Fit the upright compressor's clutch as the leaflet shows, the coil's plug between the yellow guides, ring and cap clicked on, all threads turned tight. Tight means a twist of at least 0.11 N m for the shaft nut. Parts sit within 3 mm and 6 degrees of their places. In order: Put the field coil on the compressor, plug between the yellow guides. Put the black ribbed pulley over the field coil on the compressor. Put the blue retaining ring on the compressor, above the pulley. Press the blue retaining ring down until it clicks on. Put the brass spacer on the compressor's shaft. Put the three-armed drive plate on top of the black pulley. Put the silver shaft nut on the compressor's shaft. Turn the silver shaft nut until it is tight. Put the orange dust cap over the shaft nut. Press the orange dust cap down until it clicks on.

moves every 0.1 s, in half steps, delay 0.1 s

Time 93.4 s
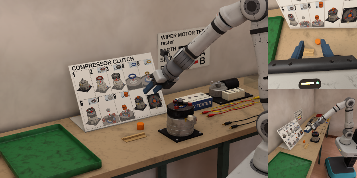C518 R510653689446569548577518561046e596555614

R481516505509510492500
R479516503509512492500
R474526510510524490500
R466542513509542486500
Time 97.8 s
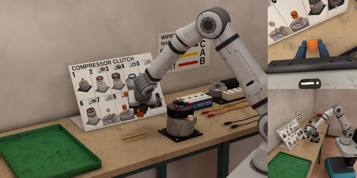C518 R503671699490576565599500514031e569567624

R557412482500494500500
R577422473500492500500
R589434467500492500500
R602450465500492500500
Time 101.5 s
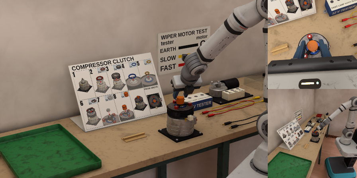C518 R543655684482575563596500527037e609552602

R500496500
hold
hold
hold
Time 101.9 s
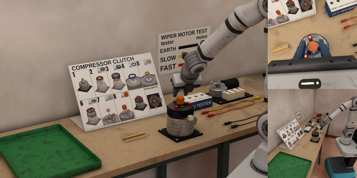C518 R543654684482575563596500527037e609552602

R500500500500500500481
hold
hold
hold
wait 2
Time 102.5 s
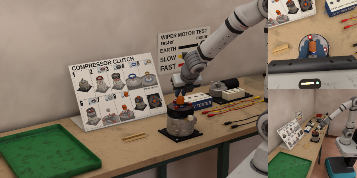C518 R543654684482575563596500527018e609552602

R500506500
R500516500
R500522500
R501528498
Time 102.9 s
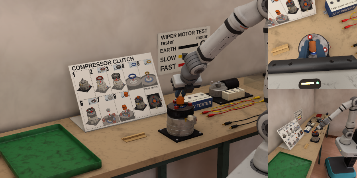C518 R543655684481575564596501527018e608552603

R500534500
R500538500
R500540500
hold
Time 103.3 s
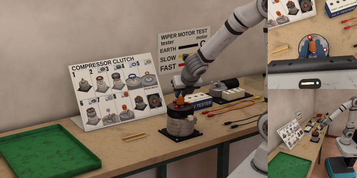C518 R543655684481573566596501527018e608552603

R500534500
R500522500
R500512500
R500502500
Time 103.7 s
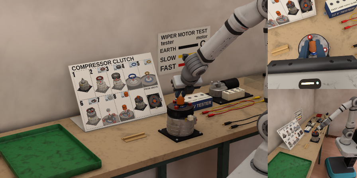C518 R543655684482574565596500527018e609552603

R500498500
hold
hold
R500498500
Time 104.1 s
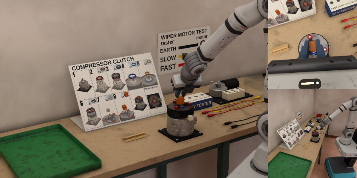C518 R543655684482575563596500527018e609552602

hold
hold
R500500500500500500520
hold
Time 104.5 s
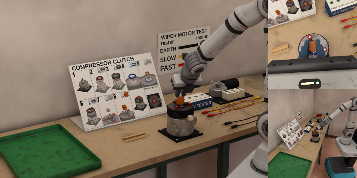C518 R543655684482575563596500527024e609552602

hold
hold
hold
hold
R500506500
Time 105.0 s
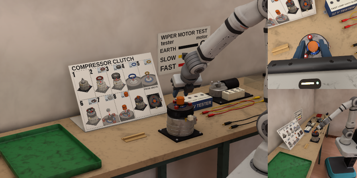C518 R543655684482575563596500527038e609552602

R500516500
R500520500
R500516500
R500508500
